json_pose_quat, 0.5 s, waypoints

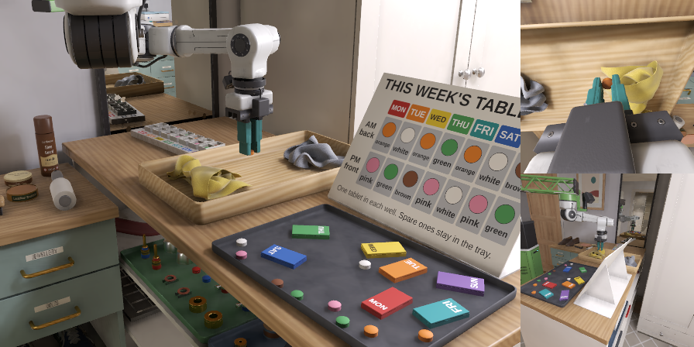R 607 -120 112, 0 0 -100, -96 29 0, 17. Base. Camera -363 -707 464, 81 47 -34, 50 -87 0
{"arm": {"position": [0.607, -0.120, 0.112], "rotation": [0.001, 0.594, -0.804, 0.000], "gripper": 0.017}, "base": [0.000, 0.000, 0.000]}

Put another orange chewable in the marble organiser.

{"arm": {"position": [0.716, 0.055, 0.112], "rotation": [-0.001, 0.595, -0.804, 0.000], "gripper": 0.000}}
